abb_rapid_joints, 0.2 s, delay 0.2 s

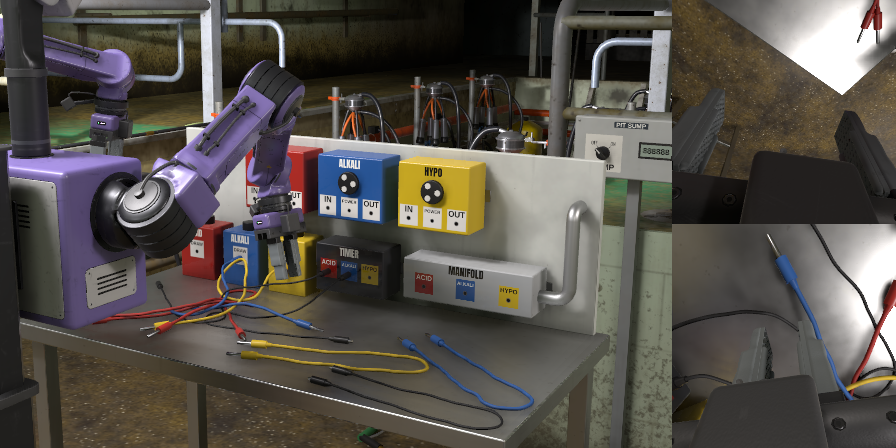R joints 132 13 32 92 -26 -80 173, 518 -177 103, -7 -25 -97, -97 26 0, 24. L joints 166 24 24 105 -4 -96 -6, 441 232 282, -6 13 -99, -91 -42 0, 94. Torso joints 669. Base. Camera -998 -1212 610, 83 51 -22, 52 -85 0
T_ROB_R: MoveAbsJ [131.8,13.1,32.4,91.8,-26.1,-80.4,172.5], vmax, fine, tool0;
T_ROB_R: g_MoveTo 24.3;
T_ROB_L: MoveAbsJ [166.2,23.8,24.0,105.2,-4.2,-95.7,-5.8], vmax, fine, tool0;
T_ROB_L: g_MoveTo 94.0;
Set_torso [669.0];
Set_base [0.0,0.0,0.0];

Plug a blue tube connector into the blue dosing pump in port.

T_ROB_R: MoveAbsJ [132.5,8.9,26.4,96.2,-30.4,-73.2,164.3], vmax, fine, tool0;
Set_base [-0.1,0.0,0.0];
